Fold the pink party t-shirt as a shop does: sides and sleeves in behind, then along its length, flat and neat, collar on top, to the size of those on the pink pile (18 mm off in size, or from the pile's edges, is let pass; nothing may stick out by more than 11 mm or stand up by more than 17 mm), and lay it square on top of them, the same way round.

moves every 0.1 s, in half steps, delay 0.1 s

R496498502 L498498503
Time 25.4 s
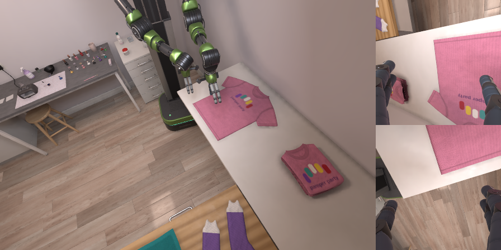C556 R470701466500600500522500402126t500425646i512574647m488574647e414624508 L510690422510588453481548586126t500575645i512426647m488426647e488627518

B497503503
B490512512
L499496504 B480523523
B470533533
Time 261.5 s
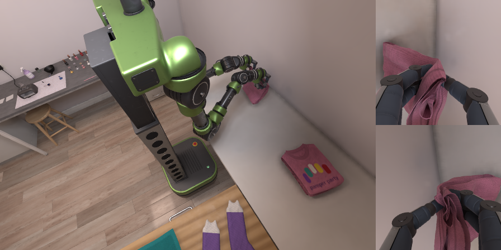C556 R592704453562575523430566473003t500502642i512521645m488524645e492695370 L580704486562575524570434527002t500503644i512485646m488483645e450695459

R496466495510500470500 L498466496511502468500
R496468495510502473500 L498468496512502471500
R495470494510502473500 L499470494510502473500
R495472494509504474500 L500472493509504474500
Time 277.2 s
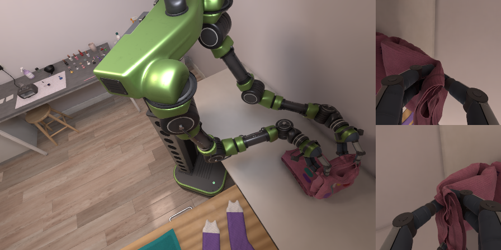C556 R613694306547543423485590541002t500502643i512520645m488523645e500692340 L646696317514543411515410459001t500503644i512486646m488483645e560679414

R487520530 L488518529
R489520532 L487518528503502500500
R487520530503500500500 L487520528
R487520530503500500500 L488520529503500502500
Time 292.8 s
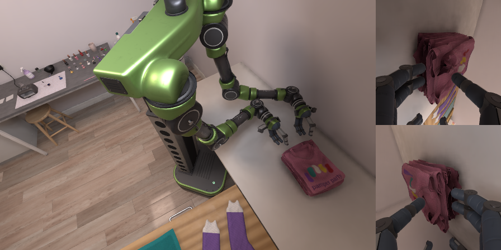C556 R595725359543558431480581555040t500471645i512528647m488528647e501690355 L629724370510558419520419445040t500529645i512472646m488472646e535693436

R496480495509500504500t500487500i500513500m500513500 L500486497504498501500t500513500i500487500m500487500
R496466489517502508500t500480500i500521500m500521500 L498478496509498502500t500521500i500479500m500479500
R496458485523504510500t500475500i500526500m500526500 L499472494512498501500t500522500i500478500m500478500
R497450480528504513500t500473500i500527500m500527500 L500466493513498502500
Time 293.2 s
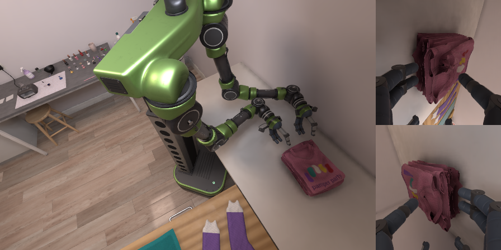C556 R595721358541563434478577560070t500456646i512543647m488543647e500690354 L629721370511560421521421442070t500544646i512457647m488457647e534693436

R498446476529504514500t500475500i500527499m500523500 L503464490516496502500
R499448472531504516500t500484500m500515500 L504464488518496503500
R501452468531504516500t500490499i500510499m500511499 L504466488518496503500
R504456465531502516500 L507468488518496503500
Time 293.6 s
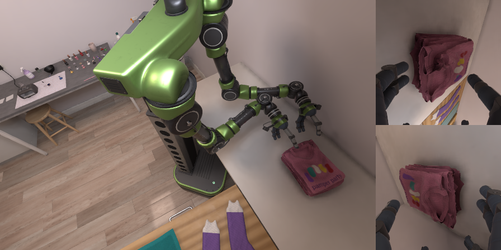C556 R595713355533577446474562573126t500428646i512573646m488570647e500691351 L630716368511568427523427435092t500555645i512446647m488446647e534693435

R506458462530502517500 L508468486518498503500
R508460456530502517500t500499500 L508470483519498502500
R509462452530504520500 L509472482519496502500
R509464444530504520500 L511472478519496502500
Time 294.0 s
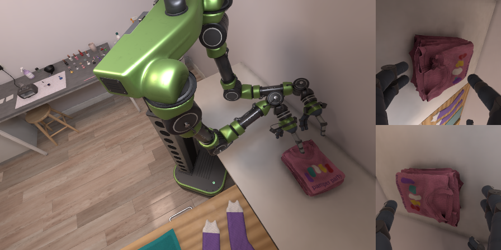C556 R596706348524589461469545584126t500425645i512574646m488574646e503691349 L631711366511576435525435428092t500555645i512446647m488446647e537692433

R510468440530502520500 L514472475519496502500
R512470434530502517500 L515474474519496502500
R513472432530502517500 L516476472519496502500
R513476432528502516500 L516480472519498502500
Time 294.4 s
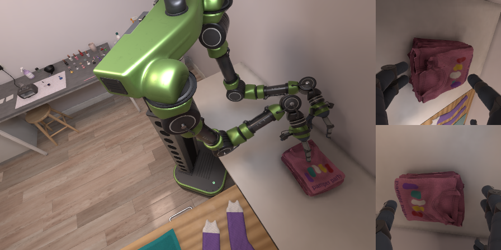C556 R598701338512597478466525591126t500425645i512574646m488574646e509689346 L634707362512583445528444422092t500555645i512446647m488446647e541691430

R512480437525502516500 L515482474516498502500
R509486447520502513500 L511486478513498502500
R506490459516502509500 L508490483509498502500
R502494477
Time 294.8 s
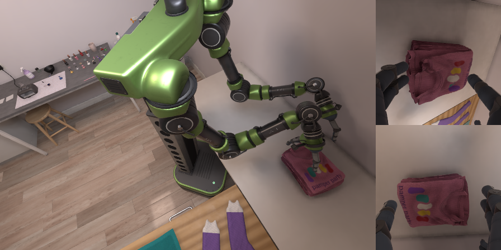C556 R600698328503600493466508594126t500425645i512574646m488574646e517686340 L637705358511588453530452418092t500555645i512446647m488446647e547689427

R500496490
L497498500501500498500
hold
hold
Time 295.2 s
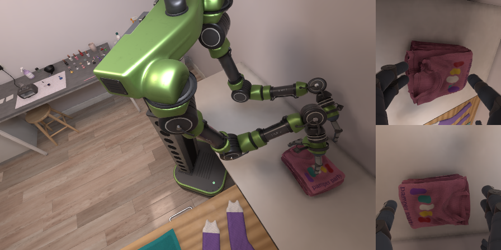C556 R601698326502600495466505594126t500425645i512574646m488574646e519685339 L637704357511588454530453417092t500555645i512446647m488446647e548688426

R501500498500498500500t500505500i500495500m500495500 L497498498
R506500495498496499500t500513500i500488500m500488500
R512502494498494499500i500488500m500488500 L495498496
R516502492498492499500t500511500i500489500m500489500 L495498496
R522504491498488499500t500511500i500489500m500489500 L495498494
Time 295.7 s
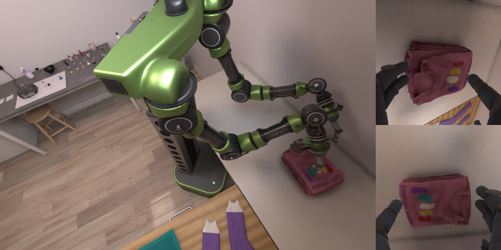C556 R602698326502600495465506593115t500433646i512566647m488566647e519685339 L637704357511588454530453417092t500555645i512446647m488446647e548688426

R524504488497486498500t500512500i500488500m500489500 L493500492501500498500
R525506486497486498500t500511500i500489500m500489500 L493500492
R525504486497486498500t500511500i500489500m500489500 L493500492501502498500
R526506489497486498500t500512500i500488500m500488500 L493498492
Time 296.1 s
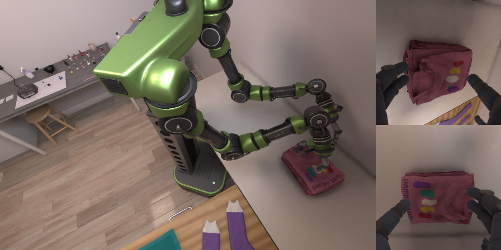C556 R606699324503600494459507591088t500447646i512552647m488553647e520684338 L637704356512588455530453417092t500555645i512446647m488446647e547688425

R526506489497486498500t500512500i500488500m500488500 L494498491
R526506489495486496500t500512500i500488500m500488500 L494500491501500498500
R526506489496486495500t500512500i500488500m500488500 L496500492
R526508489498486496500t500512500i500488500m500488500 L496500492501500498500
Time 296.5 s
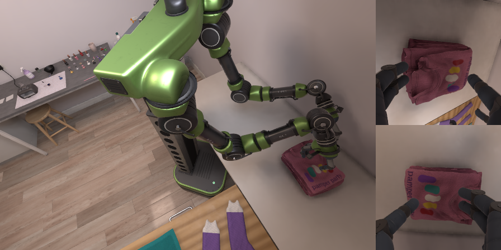C556 R611700322505600492450510586058t500462646i512537647m488538647e522683337 L636704354512588455529454416092t500555645i512446647m488446647e547688425

R526508489498486496500t500512500i500488500m500488500 L496500492
R526508489497486498500t500513500i500487500m500487500 L494500491501502498500
R524508491497486498500t500511500i500488500m500487500 L494500491
R524508491497486498500t500509497i500493498m500493498 L496500492
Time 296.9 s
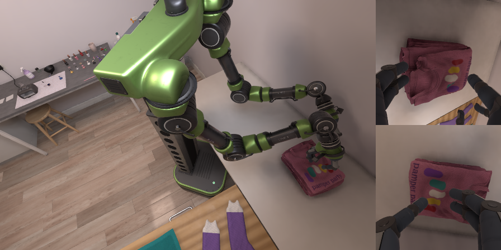C556 R616702320507599490443512582030t500477646i512523647m488524647e523683337 L636705353512589456528454416092t500555645i512446647m488446647e547688424

R524508491497486498500t500503500i500497500m500497500 L496500492
R524508491497486498500t500507497i500494498m500494498 L496500492501500498500
R524510491497484498500t500516494i500487496m500487496 L496500492
R526510492498484496500t500502500i500498500m500498500 L497502490501502498500
